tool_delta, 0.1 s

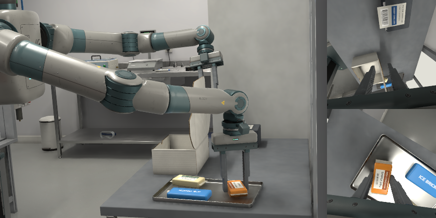R 187 493 1439, -1 100 0, -100 -1 -7, 51. L 168 280 1967, 1 87 -49, 95 -16 -26, 40. Base. Camera 1366, -1 17 99, 100 6 0

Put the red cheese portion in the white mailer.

R495513453501501507495 L500500500500500500500 B500500500
